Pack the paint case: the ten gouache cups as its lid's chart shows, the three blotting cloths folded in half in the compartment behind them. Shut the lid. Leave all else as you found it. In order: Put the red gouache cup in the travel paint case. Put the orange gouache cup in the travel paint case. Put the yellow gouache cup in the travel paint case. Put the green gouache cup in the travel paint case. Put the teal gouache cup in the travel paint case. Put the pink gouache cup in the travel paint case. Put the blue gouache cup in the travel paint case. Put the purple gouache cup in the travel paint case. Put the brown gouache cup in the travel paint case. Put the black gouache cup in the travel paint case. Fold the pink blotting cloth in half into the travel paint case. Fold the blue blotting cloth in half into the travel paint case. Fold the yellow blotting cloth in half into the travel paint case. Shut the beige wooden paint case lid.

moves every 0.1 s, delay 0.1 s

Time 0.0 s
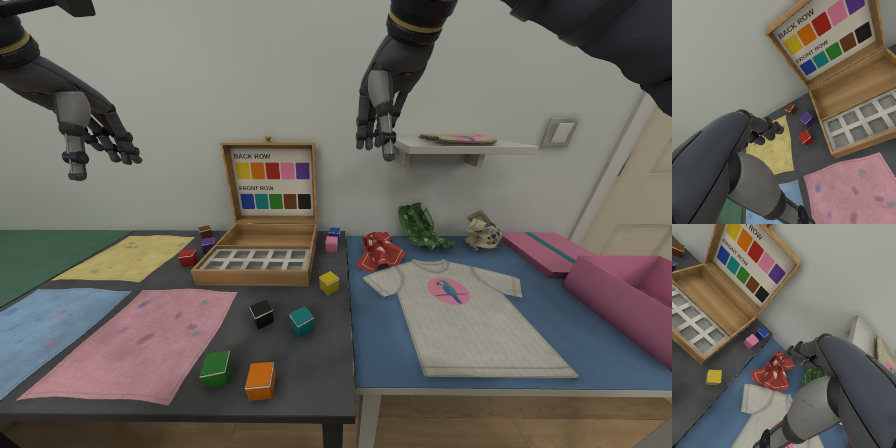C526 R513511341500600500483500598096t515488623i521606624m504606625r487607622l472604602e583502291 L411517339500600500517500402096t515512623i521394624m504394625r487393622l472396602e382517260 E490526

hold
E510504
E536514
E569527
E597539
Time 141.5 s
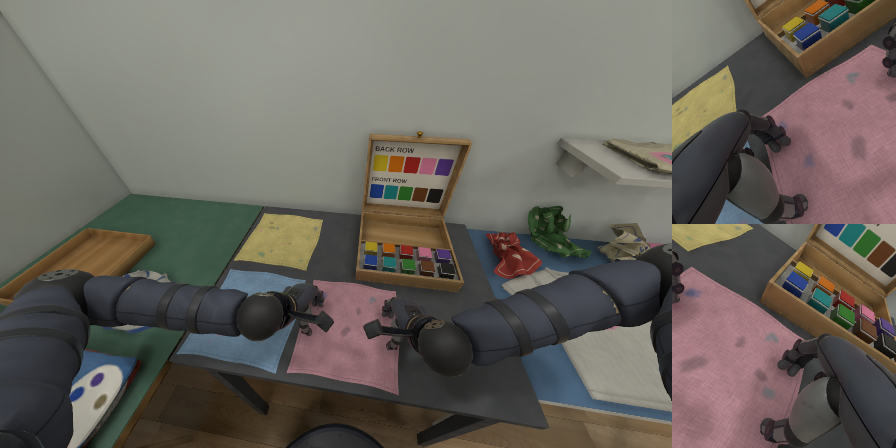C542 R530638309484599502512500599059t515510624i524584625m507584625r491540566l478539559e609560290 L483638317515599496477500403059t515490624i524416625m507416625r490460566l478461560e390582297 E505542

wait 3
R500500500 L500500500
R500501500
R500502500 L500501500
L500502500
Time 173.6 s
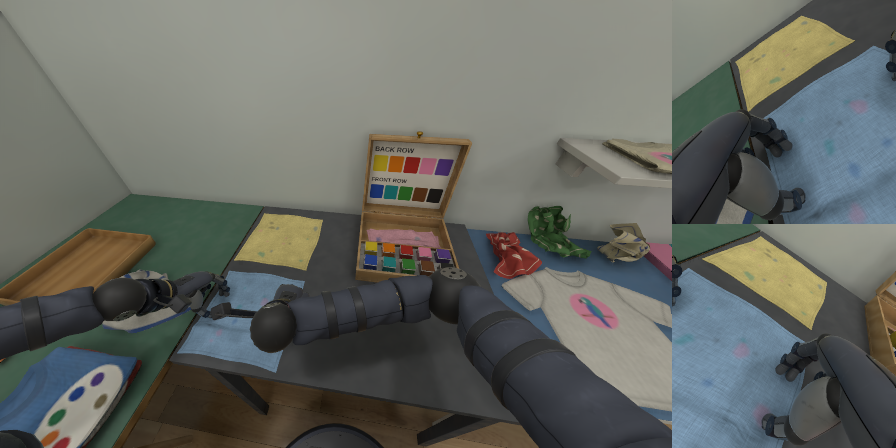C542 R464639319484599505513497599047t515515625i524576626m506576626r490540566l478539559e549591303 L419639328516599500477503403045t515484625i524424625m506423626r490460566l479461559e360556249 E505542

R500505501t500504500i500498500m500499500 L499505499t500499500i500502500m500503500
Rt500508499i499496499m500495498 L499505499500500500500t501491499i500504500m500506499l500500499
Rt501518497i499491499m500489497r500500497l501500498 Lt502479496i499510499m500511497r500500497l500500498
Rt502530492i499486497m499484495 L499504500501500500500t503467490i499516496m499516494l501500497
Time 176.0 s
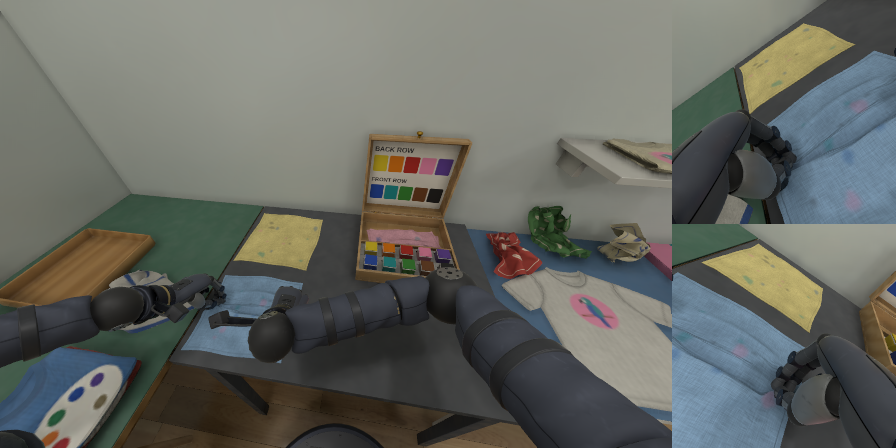C542 R464639319486598511512491599000t516547620i523553624m506557624r490540561l479540555e548590303 L419640327517598505477509403000t517448618i523443624m506447622r490460557l479460552e359556248 E505542

Rt503522488m499486493r500501497l500501498 Lr500498499l500499499
Ri497487494m499485493l500501498 Lt501483490m499510495
Rt503523488i497487494r500501498 Ll500499499
Rl500501499 Lt501482490i496515494m498510495r500499499
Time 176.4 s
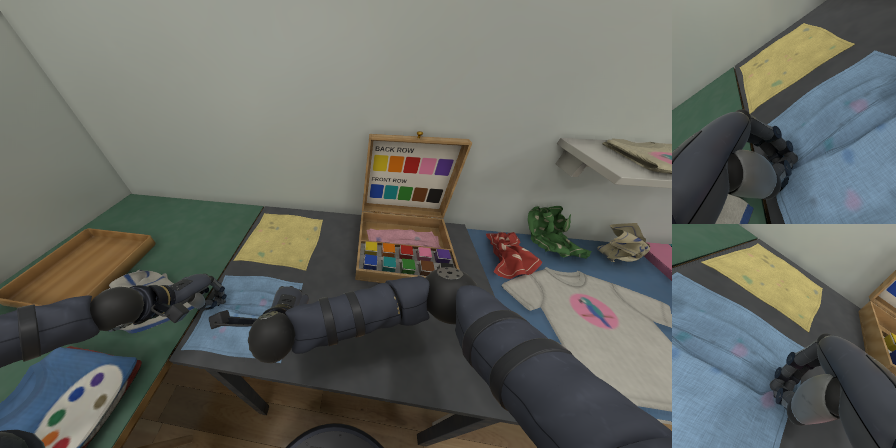C542 R465639319486598511512491599000t517547621i523553624m509556624r490541558l478541552e548590303 L419640327517598505477509403000t518448619i525444624m508448622r490458556l478459551e359556248 E505542

Ri497486494r499501499l500501499
Rt502524487i496486494m495484492
Rr500501499 Lt502481489m499510495
Ri496485493r500501499 Li497515493
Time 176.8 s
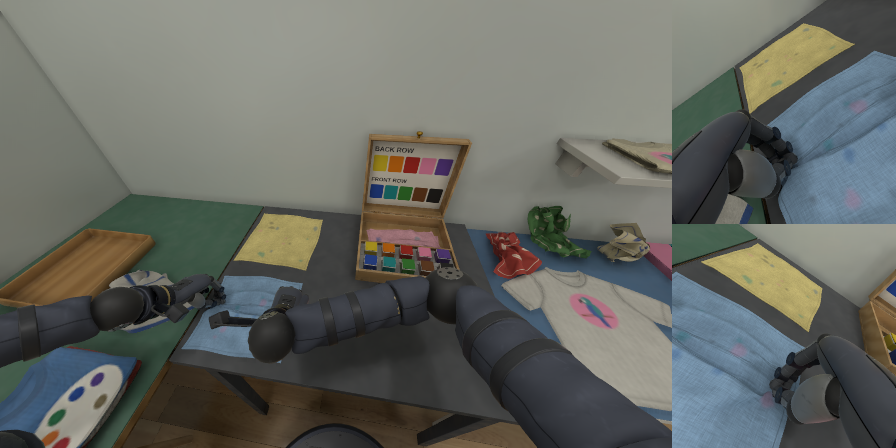C542 R464639319486598511512491599000t517547621i524553624m508556625r490542556l478542551e548590303 L419640327517598505477509403000t517448619i524444625m506448622r490457556l478458551e359556248 E505542

hold
R501502500 L499500500
R501500500 L499498500
R501496500 L500495501
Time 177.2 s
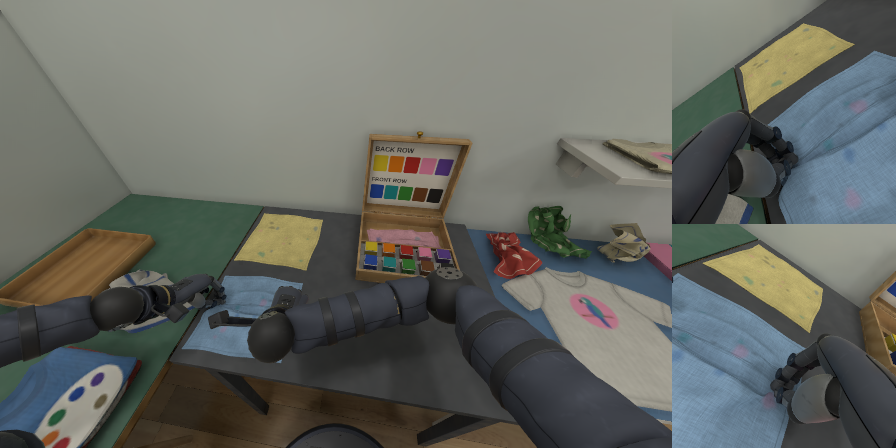C542 R464639319486598511512491599000t516548621i522553625m507556625r490543556l478542551e548590303 L419639327517598505477509403000t517448619i525445624m506448622r490457556l478458551e359555247 E505542

R501492500 L500491501
R501489501 L500488501m499510495
R501486501 L500486501
R500484501 L501484502i496515494
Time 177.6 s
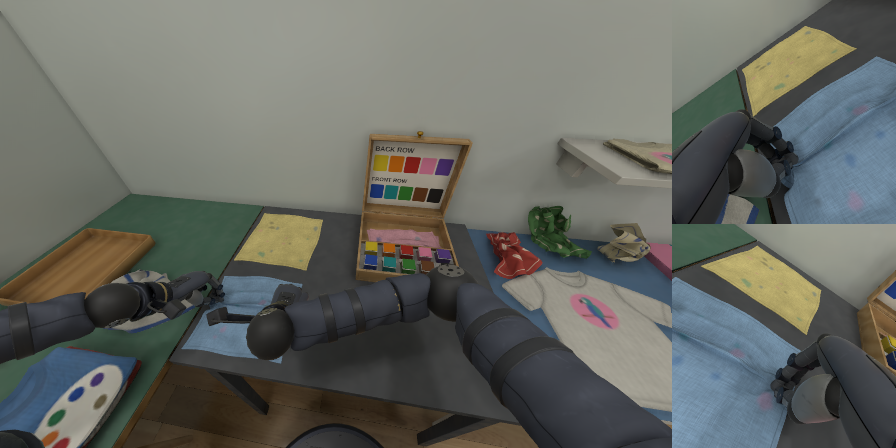C542 R465636319486598510512491599000t515548621i522553625m507556625r490543556l478542551e548589304 L419636327517598505477509403000t517447619i525445624m505450622r490457556l478458551e359555246 E505542

R500483502m498484491 L501483502
R500481502e500495502 L501481502
R500479503t504523487e501492503 L500479502t503484491
R501477503e500484506 L501477503i495514494
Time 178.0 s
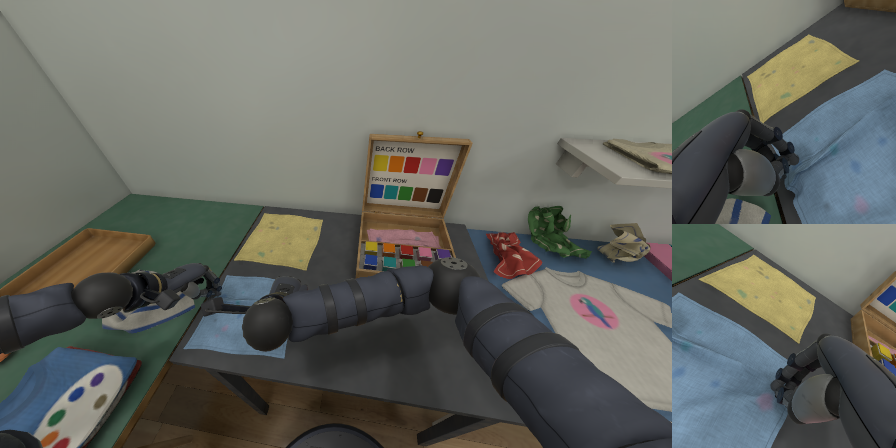C542 R465628320486598510512492599000t514548621i522552624m504555625r490543556l478542551e548585306 L419628328517598505477509403000t516444618i525446624m505456618r490457556l478458551e359552243 E505542

R501475504e500475509 L501475504t503485491
R501475505e501475508 L502475505
R502475506e502475507 L502475506t502490495i496512495m501500501r499499499l500499499
R507475508e508473507 L507475508t501498498i498507497m501496503r499499498l500499498
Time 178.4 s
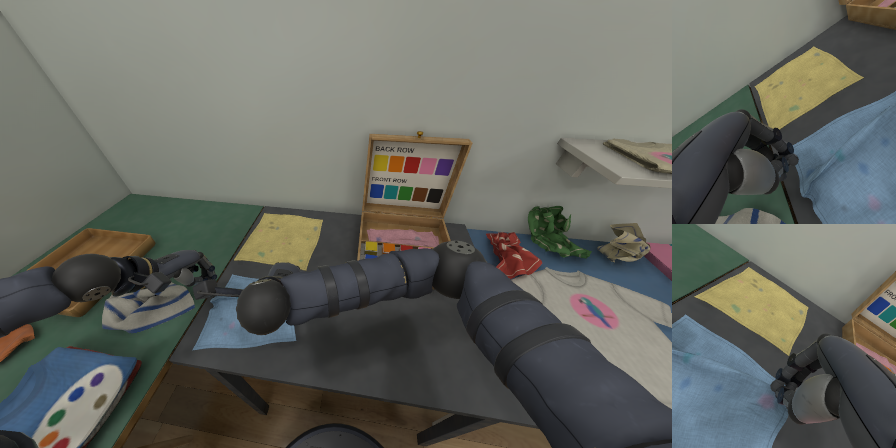C542 R465619322486598510512491599000t514548621i522552624m504555625r490543556l478542551e548577308 L419618330517598505477509403000t516443618i524446625m505456618r490457556l478458551e359552241 E505542

R513475511501499500500e515468507 L512476510500499499500t499506502i499504500m501493505r500499498
R517476515e521465506 L517477513501499499500t498513504i500500501m500490507r500499499
R520478517501499500500 L520478515r500500502l501501502
R521479517 L522478516501499500500t497511503i500501500r500501504l501502503
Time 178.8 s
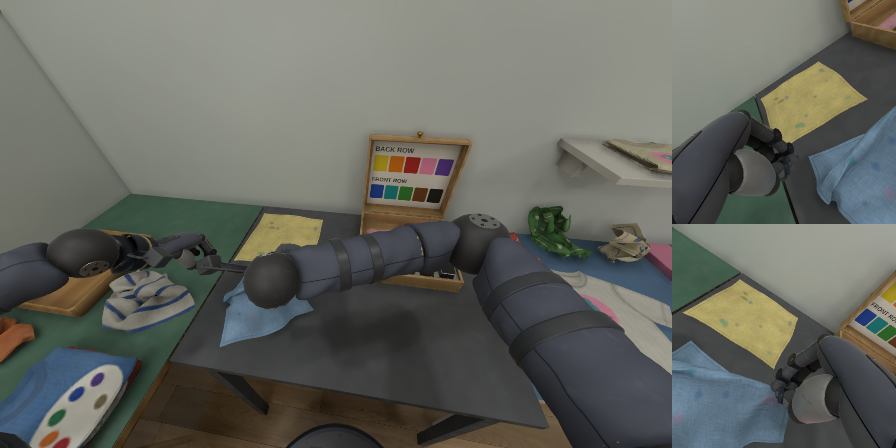C542 R470608326486598511511490599000t514548621i522552624m504555625r490543556l478542551e554564311 L424608334518598506478510403000t517446619i525444626m505457619r490456554l478457549e359553245 E505542

R521479517501499500500 L521479516501499500500r500502504l501502504
R520481515 L519481514502499500500i500501500r500501503l501501503
R517483513501500500500 L516483512r500501502
R512488509501500500500 L512488508t497508502m500492504r500500502l500500501
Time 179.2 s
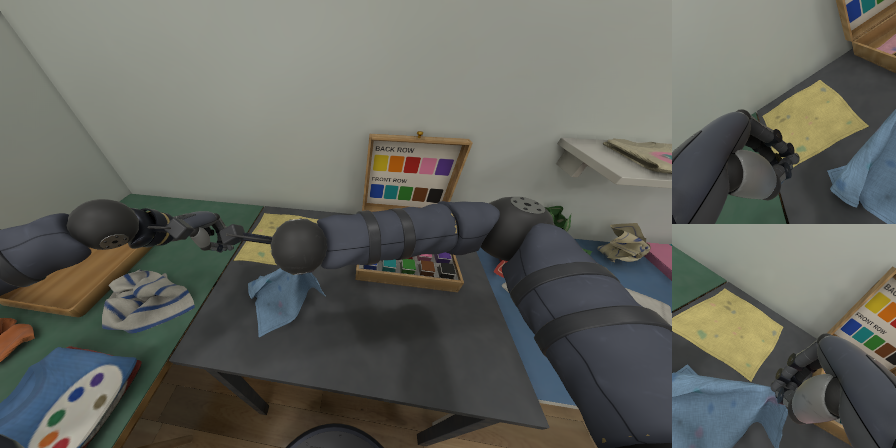C542 R479599333486598512510489599000t514548621i522552624m504555625r490543556l478542551e564557311 L432599341518598508479511403000t517449619i525444626m505455621r490458558l479460553e361556256 E505542

R507492506 L507492505l500500501
R503496503 L503496502r500500501
hold
Lt498508502i500504500m500502501r500502506l501501505
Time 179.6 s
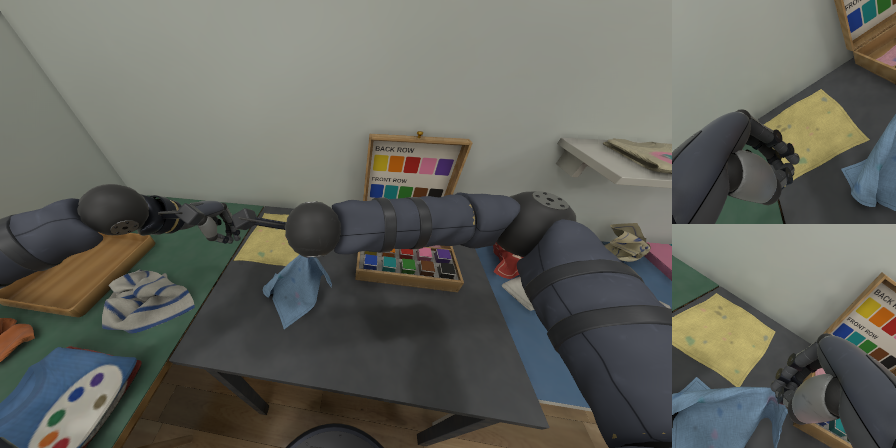C542 R482595336486598513510488599000t514548621i522552624m504555625r490543556l478542551e568555310 L436595343518598508480512403000t515456621i525445626m505447625r490458560l478460554e362557262 E505542

Lt499507502i499504500
Lt500505502
Li499502499
Lt501500501m501501500
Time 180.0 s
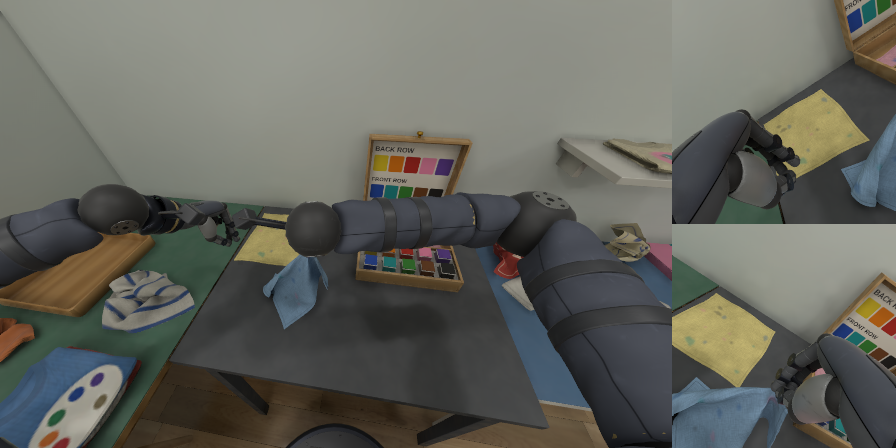C542 R482595336486598513510488599000t514548621i522552624m504555625r490543556l478542551e568555310 L436595343518598508480512403000t513463623i524448626m505449626r490460566l479461559e362557262 E505542

Lt501502500i500499500m501501499
Lt502489496i499504498m500507496r500499498l500500499
Lt504476490i497510495m499513492r500500497l500500497
Lt504471487i496511494m499513492r500500497
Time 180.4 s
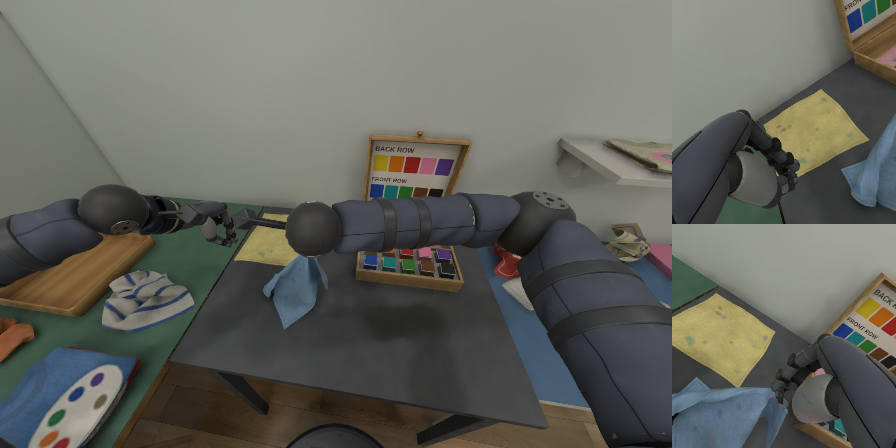C542 R482595336486598513510488599000t514548621i522552624m504555625r490543556l478542551e568555310 L436595343518598508480512403000t514462622i523455624m506453624r490460565l479461559e362557262 E505542

Lt503482492i498506497m499507496r500500497l501499497
Lt502491496i499500499m499503498r500500497l501499498
Lt501500500i500496502m501499501r500500497l501499498
R501501500 L501500500t500505501i500497501m502497501r500500497l500500498
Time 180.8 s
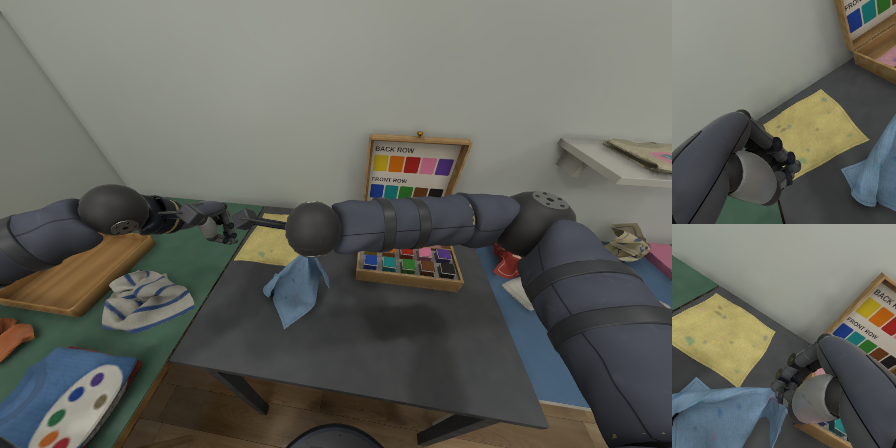C542 R482595336486598513510488599000t514548621i522552624m504555625r490543556l478542551e568555310 L436595343518598508480512403000t514458621i524453624m504453623r490460561l479460555e362557262 E505542

R503502499 L502501500m501498501l500500498
R505503498 L503502499i500499500r500499499
R508506498 L505502498499500500500t499502501i500497500m500496501r500500502l500500501
R511508497499499500500 L507503497498499500500t500505502i501490501m501490501r499499504
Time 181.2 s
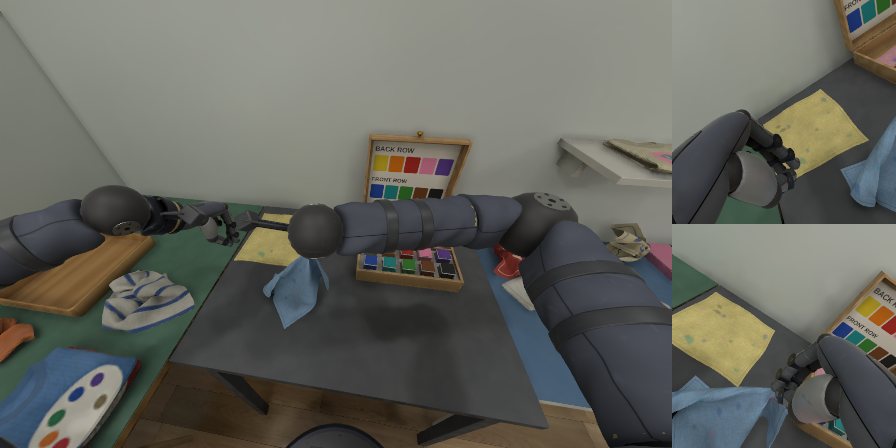C542 R483596336486598513510488599000t514548621i522552624m504555625r490543556l478542551e569555310 L437595343518598508480512403000t515462622i524451625m505451625r490460559l479460553e362557262 E505542

R514510496 L509504497497499501500t500505502i500488501m501489501r500500505l500501505
R515512495499500500500 L509505497497500501500t500506501i500489500m501490500r500500504
R515512495 L510504497t500505500m500494500l500501504
R515512495499500500500 L509504496498500500500t501505501i499495500m500495500r500500502
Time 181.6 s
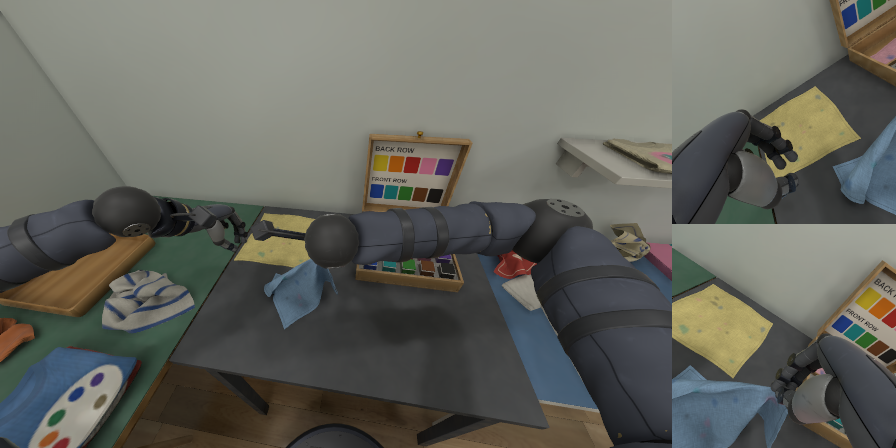C542 R489601334485598512510489599000t514548621i522552624m504555625r490543556l478542551e576558308 L440597342517598504480508402014t514468624i524438625m506439625r490460564l479461558e364558266 E505542

R515511495499500500500 L509504496497500500500t501504500i499496500m500495500
R515512495499500500500 L510505496497500501500t501506500i500495500m500494500
R515512495499500500500 L510506496498500501500i500496500
R514512495499500500500 L511506495498500500500t500505500i500495500m500496500
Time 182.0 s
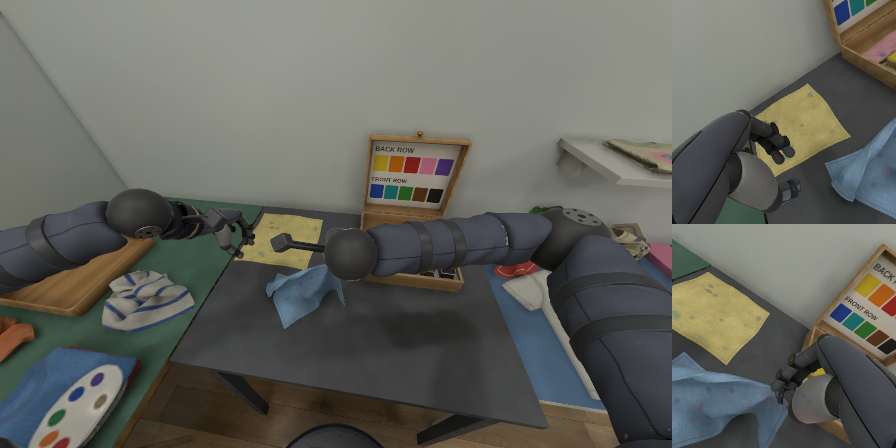C542 R495605332485598511510491599000t514548621i522552624m504555625r490543556l478542551e581560307 L444599340516599501480505402025t515473624i524433625m506433625r490460566l478461559e365559269 E505542

R513512493 L511506493m500497500
R513512492 L511506493t500505500i500495500m500496500
R513512492 L511507492i500497500
R513512492 L511508492t500505500i500496500m500496500
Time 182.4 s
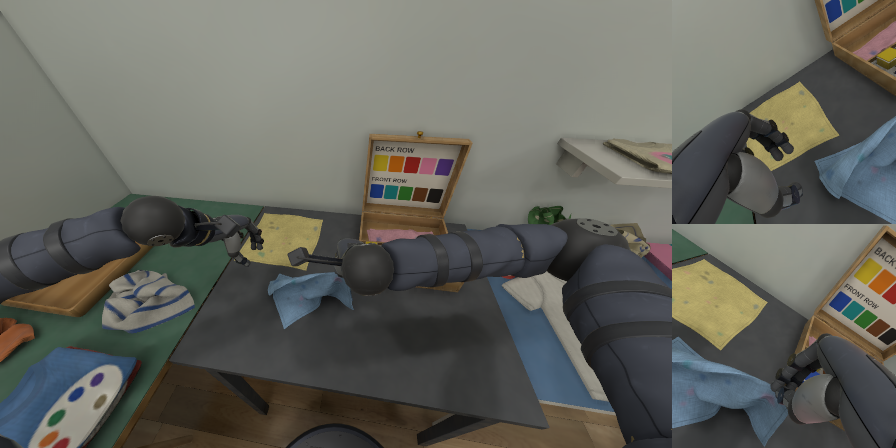C542 R501611329485598510510491599000t514548621i522552624m504555625r490543556l478542551e587563304 L449602337516599500480503402035t515478624i524428625m506428625r490460566l478461559e366561272 E505542

R513513492 L511507492t500503500m500497500e504499507
R513513492 L512507492t500504500i500496500m500496500e503500507
R513512492 L512507492m500497500
R513512492 L511507492t500504500i500496500m500496500
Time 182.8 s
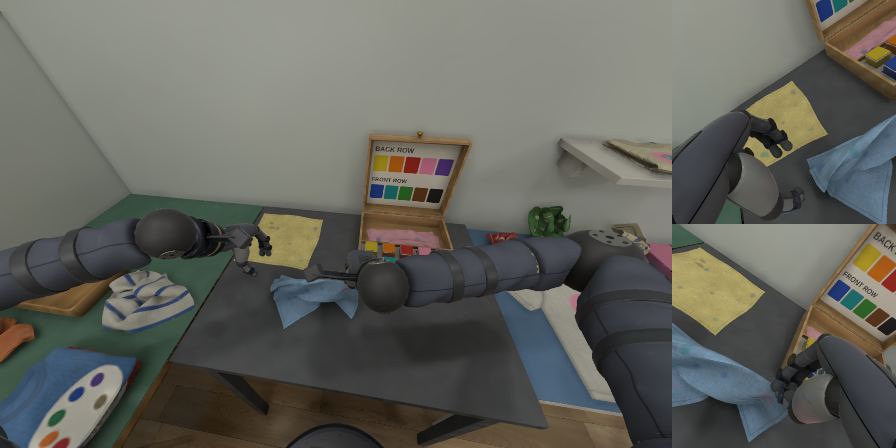C542 R507616326485598510509491599000t514548621i522552624m504555625r490543556l478542551e592566301 L454605334516599500480503402044t515483624i524424625m506424625r490460566l478461559e367561275 E505542

R513513492 L510507492
R513513492 L510507492t500504500i500496500m500496500
R512513493 L509507492
R512513494 L508506492t500504500i500497500m500497500
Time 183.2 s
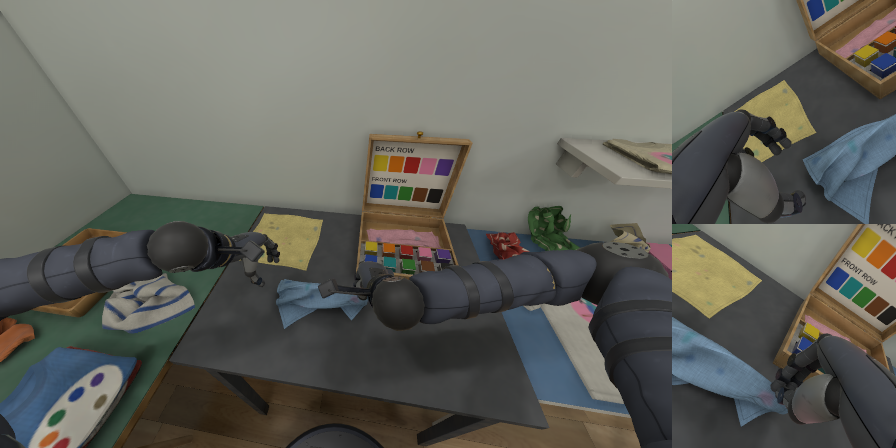C542 R513622322485598510510491599000t514548621i522552624m504555625r490543556l478542551e599570296 L459609330517599500480503402054t515487624i524419625m506419626r490460566l478461559e369564278 E505542

R511511495 L507506492i500498500m500498500
R509509495 L506505494i500498500m500498500
R506506496 L504503496
R504504498 L502502498
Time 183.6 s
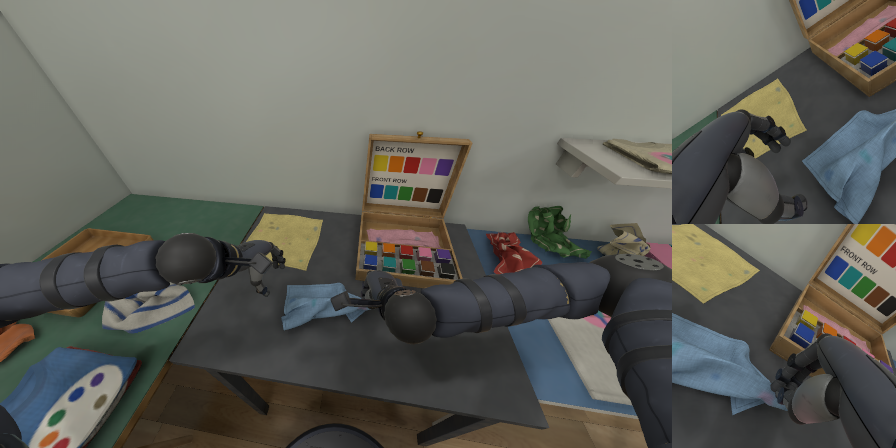C542 R517627320485598510510491599000t514548621i522552624m504555625r490543556l478542551e602571294 L461611327516599500480503402059t515490624i524416625m506416625r490460566l478461559e370565280 E505542

hold
hold
hold
L502501499500499500500t500499500i500501500m500501500
R500500500500499500500 L504504497500496500500t500496500i500504500m500504500
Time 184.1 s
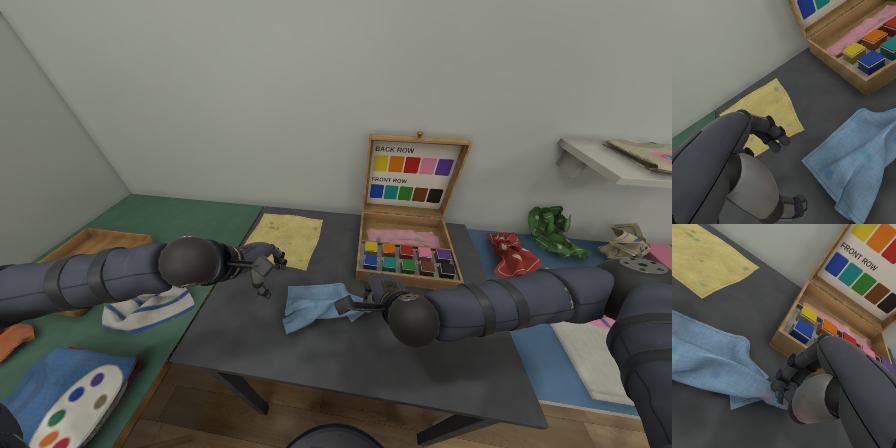C542 R518628320485598510510491599000t514548621i522552624m504555625r490543556l478542551e603572293 L462612327516599500480503402060t515490624i524416625m506416625r490460566l478461559e371566280 E505542

R500500500500497500500 L507510495500492501500t501494500i500502500m500503500
R500500500500495500500 L511514493500489501500t501485499i499506500m500507499r500500498l501500498
R500500501500494500500 L514517491500487500500t500496500i500505500m500505500r499500500l501500500
R501499501500493500500 L516519490500485500500t500497500i500505500m500505500r500500501
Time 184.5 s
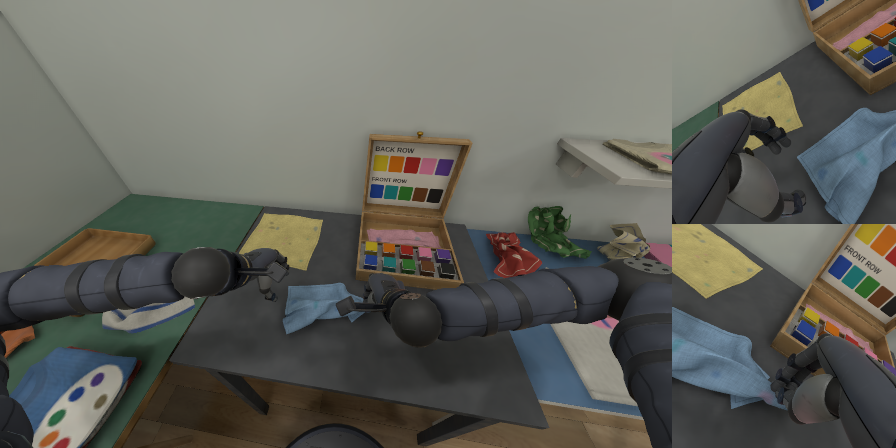C542 R518628320485598509504491600000t514548621i522552624m504555625r490543556l478542551e605571292 L465616324516599502493503400044t515480624i523421625m506422625r490460565l479461558e377572287 E505542

R501499500500493500500 L516520489500485500500t500498501i501505500m500504501r500500501l500500501
R500500500500494500500 L514519490500487500500t500497500i500505500m500505500e527522520
L509518493500491500500t500497500i500505500m500505500e519516512
R500500500500498501500 L505516497500495500500t500493499i499504500m500505499r500500499
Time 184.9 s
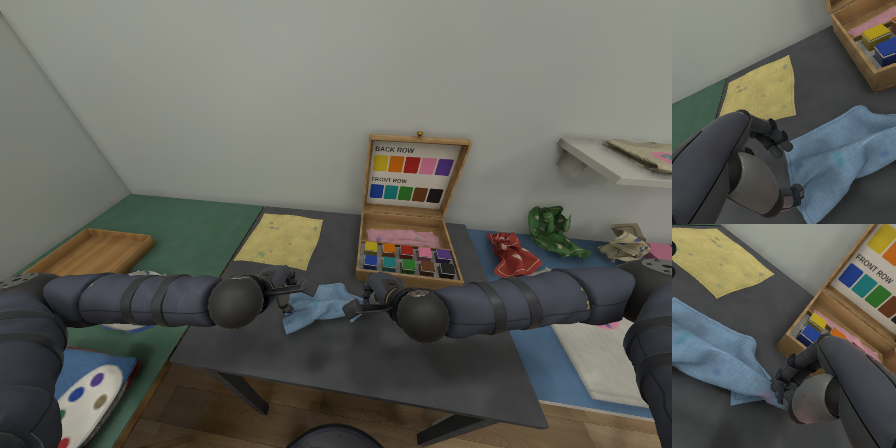C542 R518628320484598508496491600000t514548621i522552624m504555625r490543556l478542551e607569290 L471624321516599504512503401037t515479624i524426625m506427626r490460566l479461559e385580294 E505542

L502515499t500499500i500502500m500501500r499500500
L501514499t500493499i500505499m500504499r500500499l500500499
L500513499t500502500i501500500m500499500r500500501l500500501
L500513499i500499500
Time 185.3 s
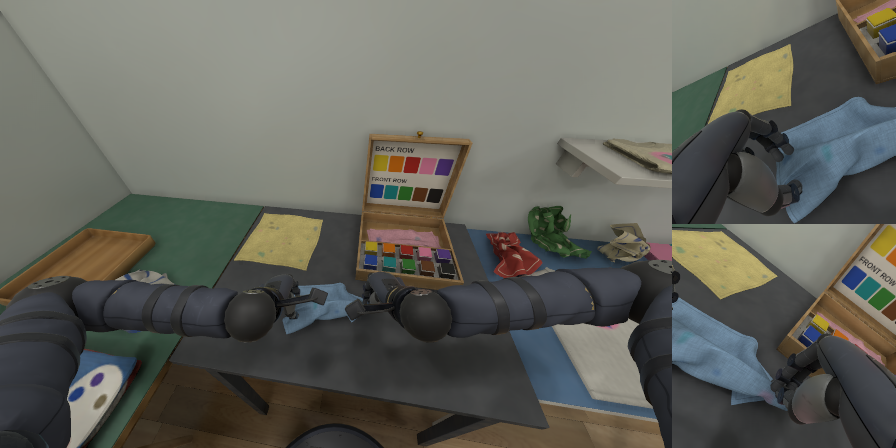C542 R518628320483598508494491599000t514548621i522552624m504555625r490543556l478542551e608569290 L473631320515599505516503401026t515473624i524432625m506432625r490460565l479461559e388585295 E505542

L500512500l500500501
L500510500
L500507500
L500504500
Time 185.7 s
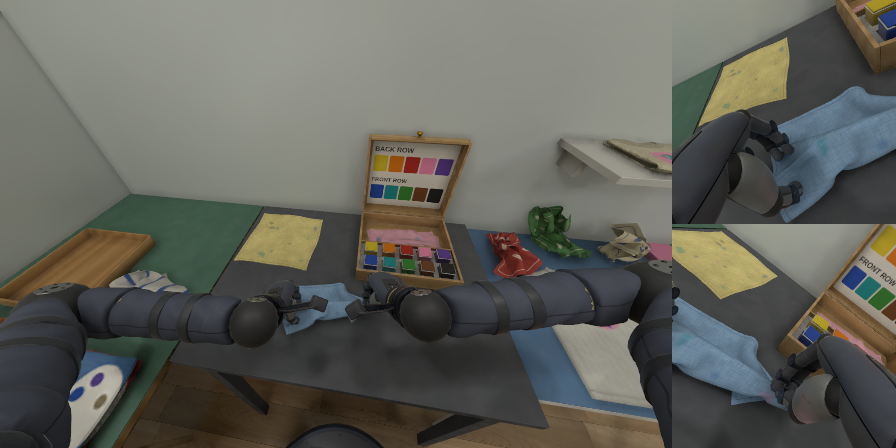C542 R518628320483598508494491599000t514548621i522552624m504555625r490543556l478542551e608569290 L472636320515599505516503401032t515476624i524430625m506430625r490460566l478461560e388587293 E505542

hold
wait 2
Lt500491499i500504499m500504499r500500498l501500499
Lt501482496i499509498m500508497r500500497l501500497
Lt502477493i499512497m500511496r500500497
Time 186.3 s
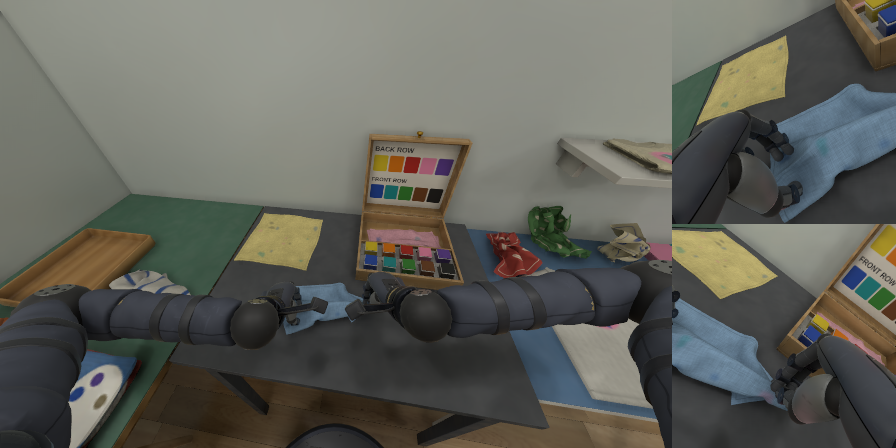C542 R518628320483598508494491599000t514548621i522552624m504555625r490543556l478542551e608569290 L472636320515599505516503401025t515472624i523432625m506432624r490460565l479461559e388587293 E505542

Lt502482494i499510498m500510497r500500497l501500497
Lt501491497m500506499r500500497l501499497
Lt500498500r500500497
Lt500499501i500503500m500502501r500500497l500500498
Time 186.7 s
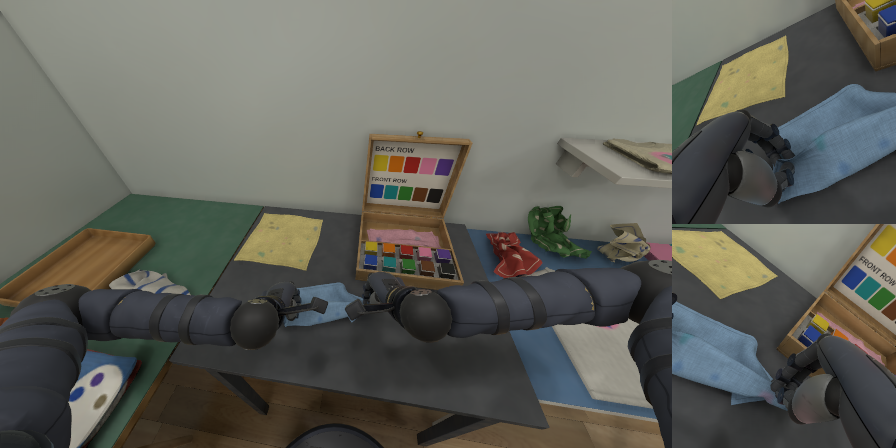C542 R518628320483598508494491599000t514548621i522552624m504555625r490543556l478542551e608569290 L472636320515599505516503401000t517455619i523441623m506442621r490460562l479461556e388587293 E505542

Lt499500501r500500497l500500498
Ll500500498
Li500504500m500502500r500499498l500499498
Lt500499500r500499498
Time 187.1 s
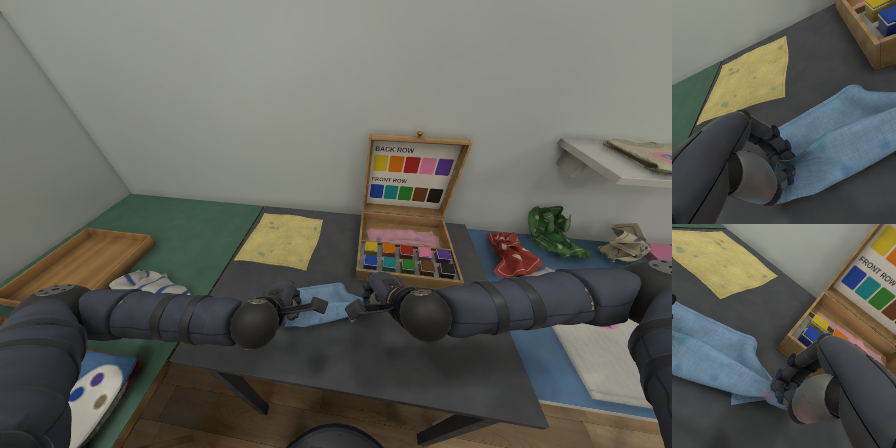C542 R518628320483598508494491599000t514548621i522552624m504555625r490543556l478542551e608569290 L472636320515599505516503401000t516456620i523442624m506443623r490460558l479460553e388587293 E505542

Lt500496499i499505499m500503499l500499499
Lt501485494i498509496m499508497r499498499
Lt502479490i498512495m499511495
Lt503477489i498514494m499511495l500499499
Lt503477488i498515494m500511494r500499499
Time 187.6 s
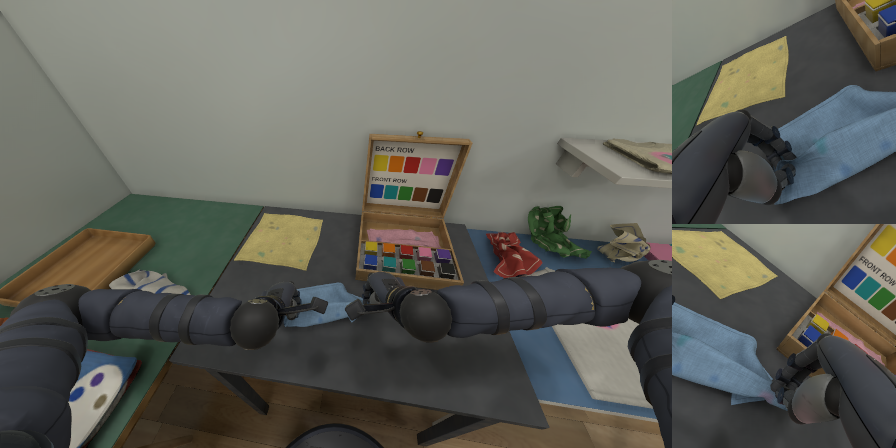C542 R518628320483598508494491599000t514548621i522552624m504555625r490543556l478542551e608569290 L472636320515599505516503401000t516456621i523443624m506445623r490458557l478459552e388587293 E505542

Lm500511495
Lt502476487i497517493m499512494
hold
hold
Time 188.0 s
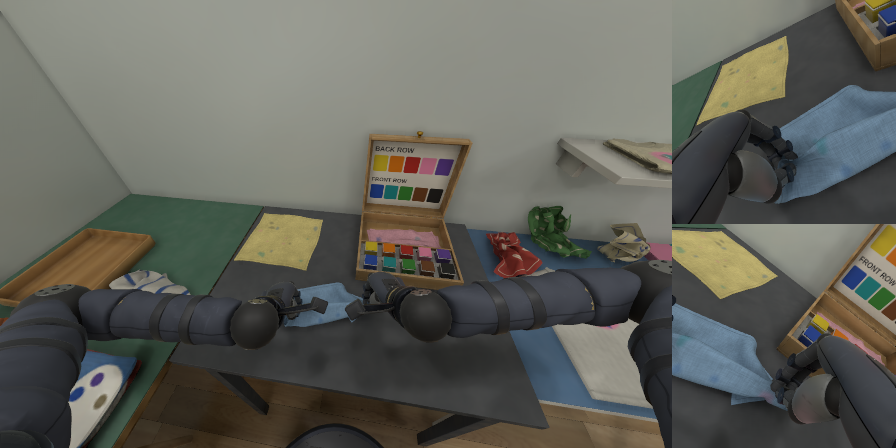C542 R518628320483598508494491599000t514548621i522552624m504555625r490543556l478542551e608569290 L472636320515599505516503401000t518455621i525443625m506447623r490457556l478458551e388587293 E505542

Lt502476487
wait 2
R500499500 L500499500
R500498500 L500497500500501500500
R500497500500501499500 L500493501500502500500
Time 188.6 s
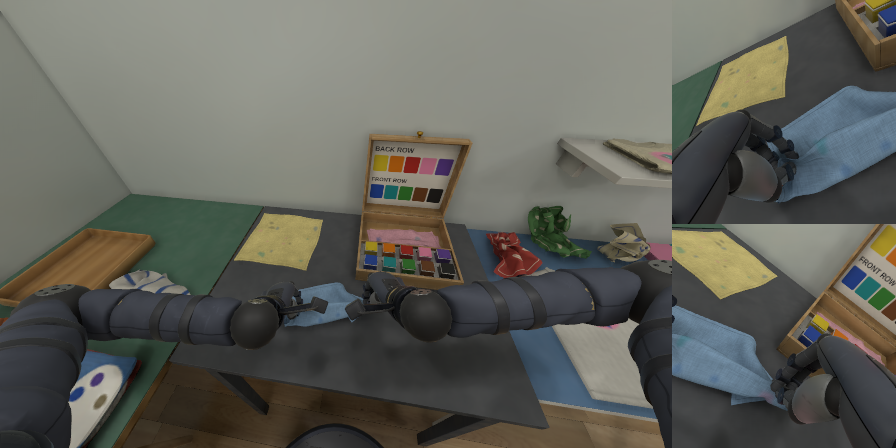C542 R518627320483598508494491599000t514548621i522552624m504555625r490543556l478542551e608569290 L472636320515599505516503401000t518454621i526443625m504451621r490457556l478458551e388587293 E505542

R500496500 L500490502501503500500
R500495501500501500500 L500487503501503500500
R501494501 L499485503501503501500e496488503
R501493501500502500500 L499484503501504501500
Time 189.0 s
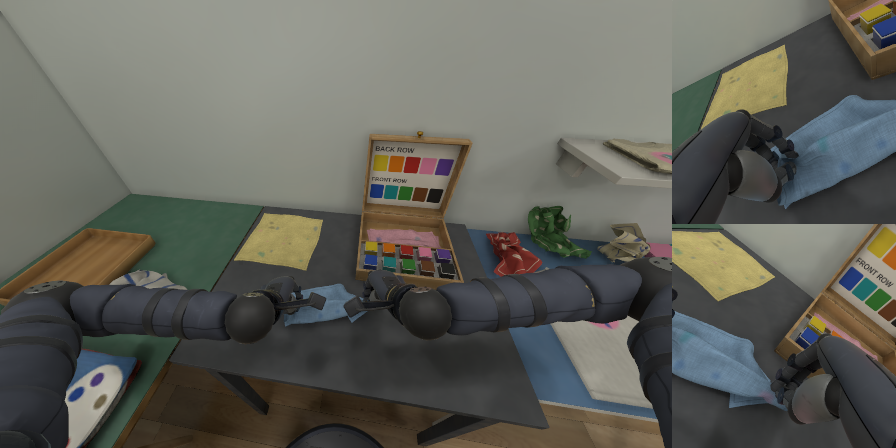C542 R518626320484598508495491600000t514548621i522552624m504555625r490543556l478542551e607568290 L473632321516599506512504401000t518454621i526443625m504451621r490457556l478458551e387585294 E505542

R501492501 L500484504501505500500
R501491501500502500500 L501483505501505500500
R503488502500502500500 L502481506501506500500
R504485503499502500500 L503480507501507500500
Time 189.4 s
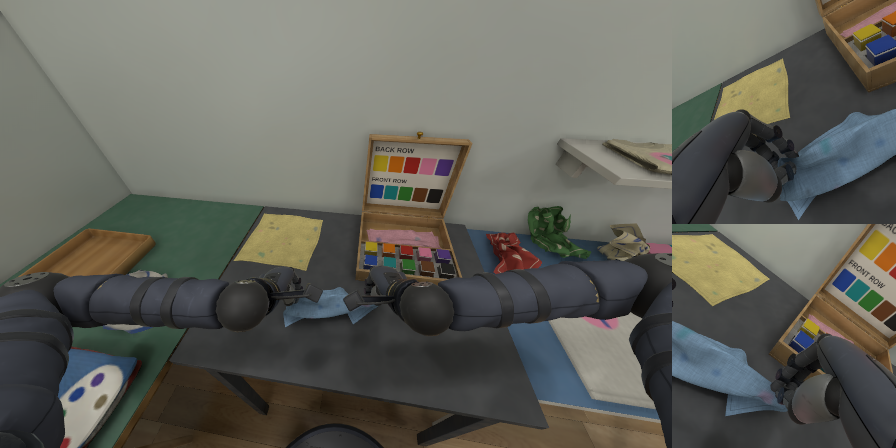C542 R519622321484598508498491600000t514548621i522552624m504555625r490543556l478542551e607567291 L473625323515599506505505400000t518454621i526443625m504451621r490457556l478458551e385580294 E505542

R505482503499503500500 L505479507501508500500
R506481504499503500500 L505478508500508500500
R506481504500503500500 L505478509500508499500
R507480504500503500500 L506478509501508499500e498483503
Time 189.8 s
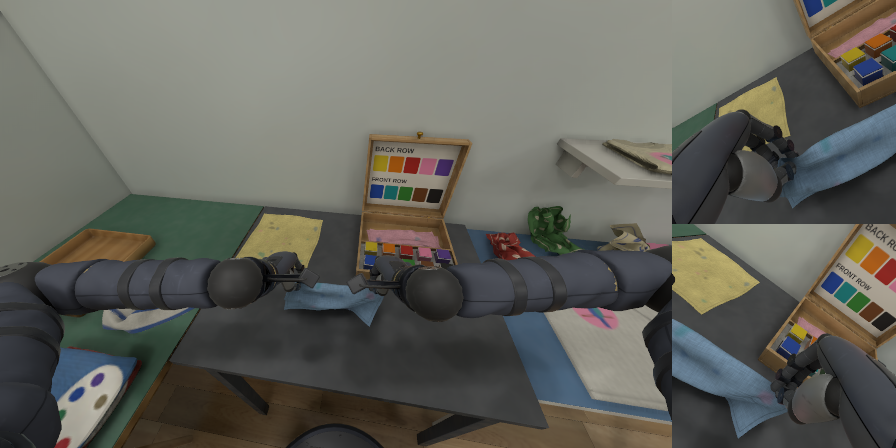C542 R521614322485599508503493600000t514548621i522552624m504555625r490543556l478542551e609561290 L475614326516599505491506401000t518454621i526442625m504451621r490457556l478458551e384573295 E505542

R508480505500503500500 L507478508501507500500e501485506
R511479506500503500500 L510477509501505500500i494518493e506489509
R513478507 L514477510501504500500e511491513
R515478507501502500500 L516478510502503500500e515491515
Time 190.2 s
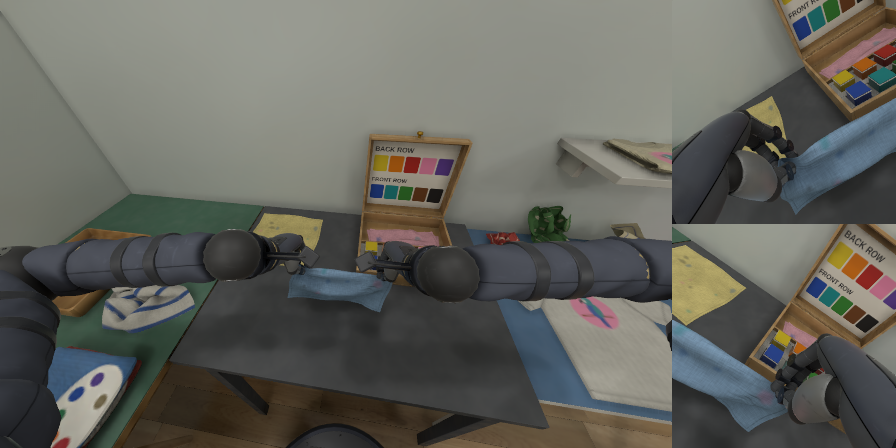C542 R526604325485598508507492599000t514548621i522552624m504555625r490543556l478542551e612555287 L479604330517598505483508402000t517454621i524442626m503451621r490457556l478458551e386568299 E505542

R517479507502502500500 L517479510502502500500t502476487
R516480507 L516480510
R513483506501501500500 L513483508501501499500i496519492
R509488505 L509488506501501499500m502508496
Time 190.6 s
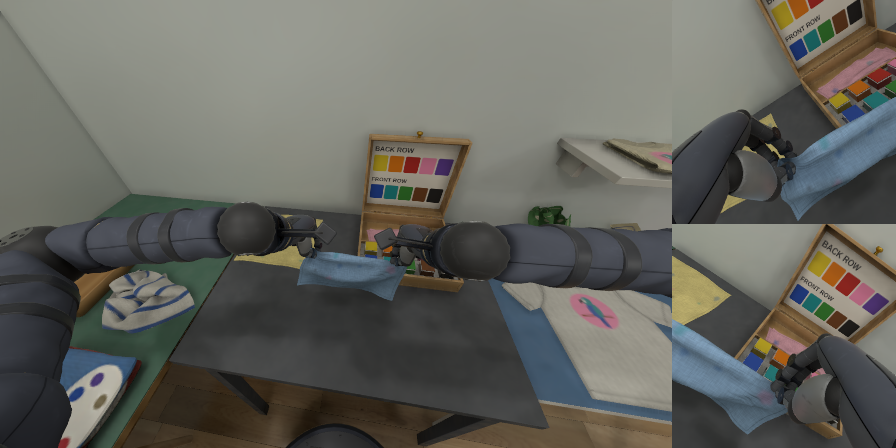C542 R532597328485598511509491599000t514548621i522552624m504555625r490543556l478542551e616552283 L485596334517598506481509402000t517454621i524442626m503450621r490457556l478458551e391565304 E505542

R505493503 L505493503
R502497501
R501499500 L501499501501500500500t501475487i496520492m498510495
hold
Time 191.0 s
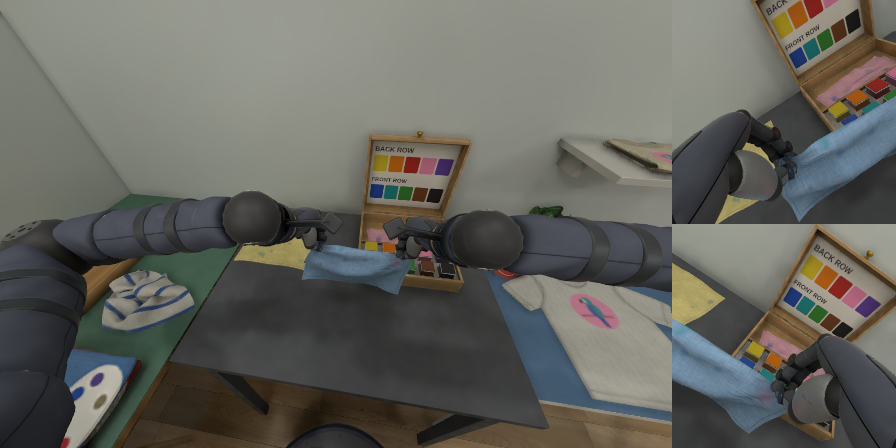C542 R534594329485598511509490599000t514548621i522552624m504555625r490543556l478542551e618550280 L487594335518598507480510403000t519454621i524442626m507449622r490457556l478458551e394564306 E505542

hold
Li495521491
hold
Li496522491
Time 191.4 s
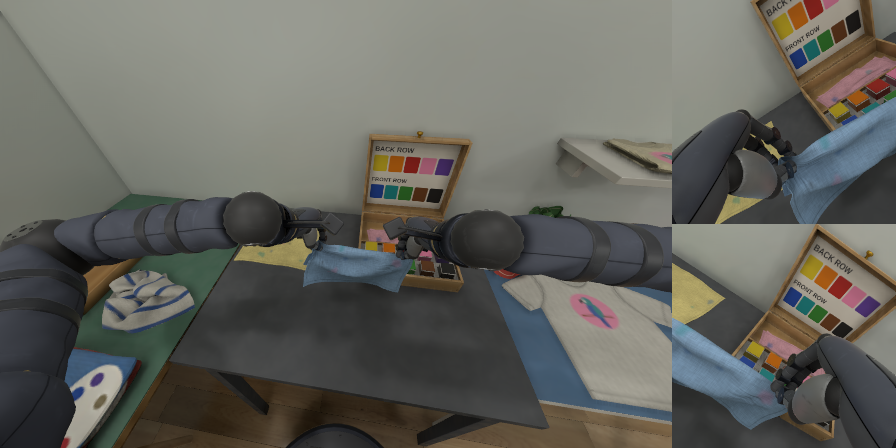C542 R534594329485598511509490599000t514548621i522552624m504555625r490543556l478542551e618550280 L488594336518598507480511403000t518452621i521440626m503454621r490457556l478458551e394564306 E505542

hold
hold
hold
hold
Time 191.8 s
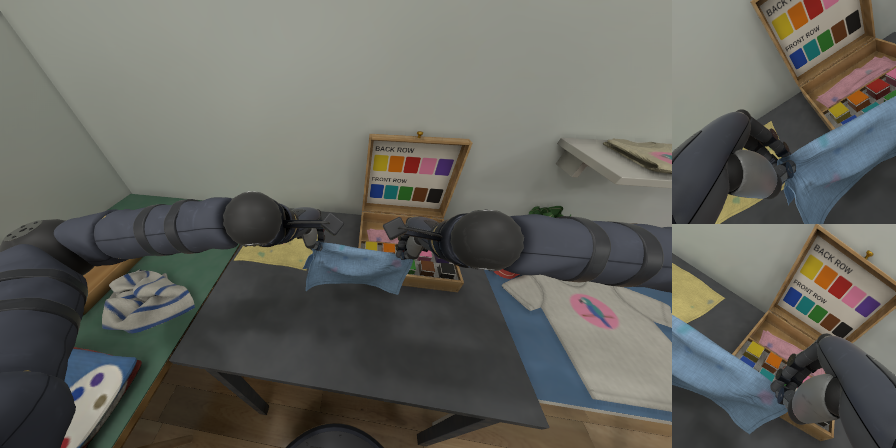C542 R534594329485598511509490599000t514548621i522552624m504555625r490543556l478542551e618550280 L488594336518598507480511403000t518452621i519440627m503454621r490457556l478458551e394564306 E505542

hold
hold
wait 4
R504500501501501500500 L504500501
R509500503 L509500502
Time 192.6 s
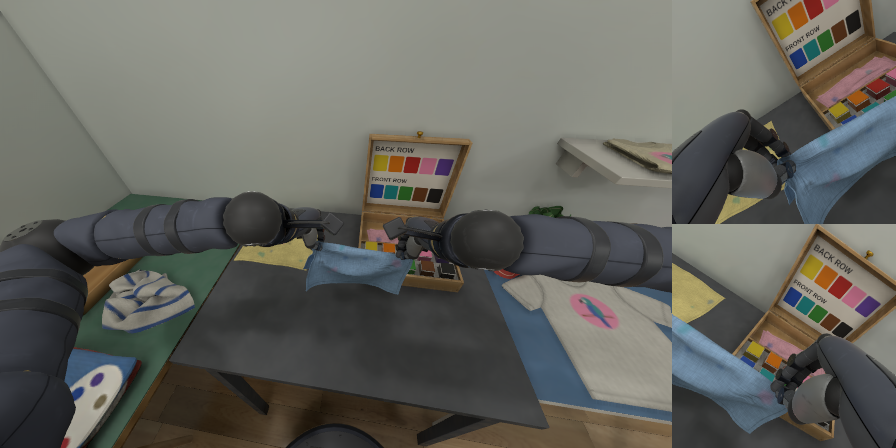C542 R534594329485598511509490599000t514548621i522552624m504555625r490543556l478542551e618550280 L488594336518598507480511403000t518452621i519440627m503454621r490457556l478458551e394564306 E505542

R518500505 L518500504
R526500507501500500500 L525499507501500500500
R533500509 L532499509502500500500e529500517
R536500510502499500500 L536500510e535498518
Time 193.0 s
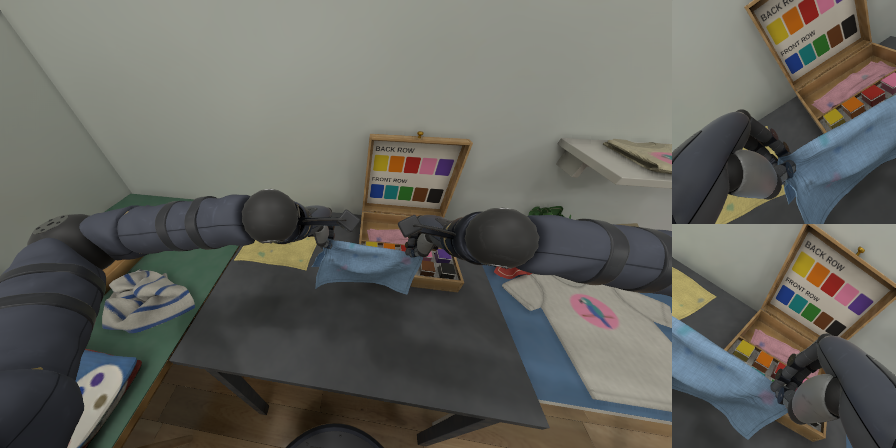C542 R541594331485598513510489599000t514548621i522552624m504555625r490543556l478542551e623551274 L495594338518598508480511403000t518452621i519440627m503454621r490457556l478458551e401564311 E505542

R537500510502500499500 L537500510502500500500e536500516
R537500510502500499500 L537500511502500499500e536499514
R536500511502500500500 L536500511502500499500
R534502513502500500500 L534502512502500499500
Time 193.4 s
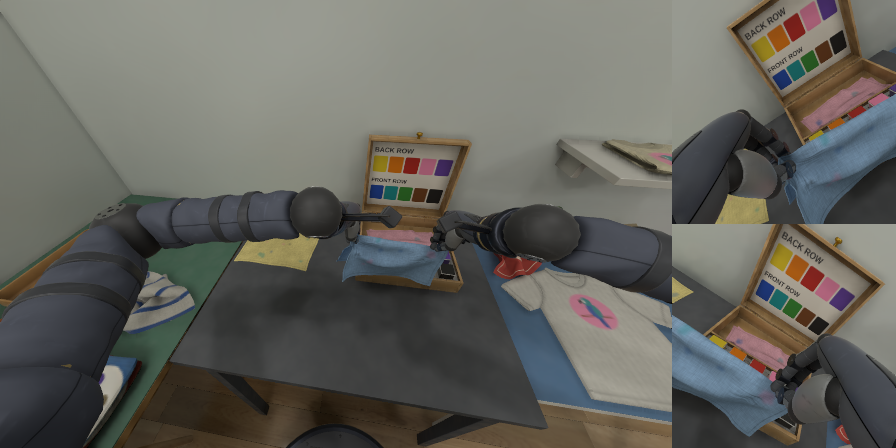C542 R559594336486598515509486599000t514548621i522552624m504555625r490543556l478542551e631553257 L512594343518598510480514403000t518452621i519440627m503454621r490457556l478458551e420563319 E505542

R528504517503500500500 L529504516503500499500
R522508520504500500500 L521508520504500499500
R515510522504500499500 L514510522504500499500
R510511522504500499500 L510511523504500499500
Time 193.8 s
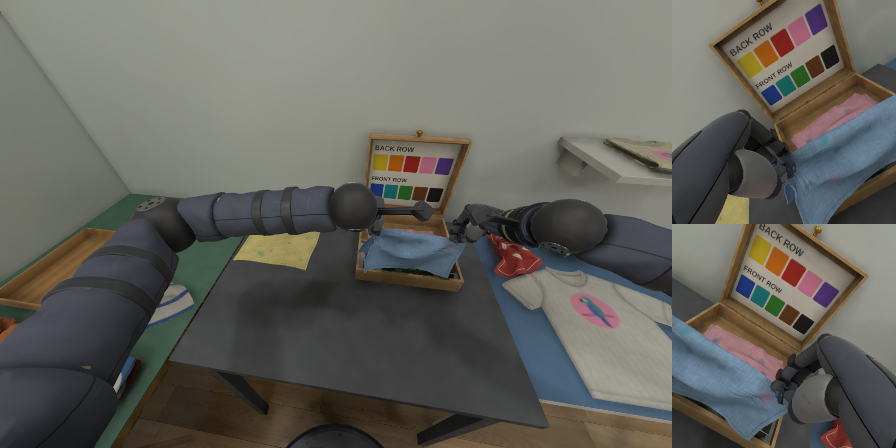C542 R569595343486597519509482598000t514548621i522552624m504555625r490543556l478542551e632554253 L523595349519597514480518404000t518452621i519440627m503454621r490457556l478458551e428564321 E505542

R508511522504500500500e497501508 L508511523504500499500
R509511522504501500500 L508511522504500499500
R508509522504501499500 L508510522504500499500
R506509522504500499500 L507509522504500499500
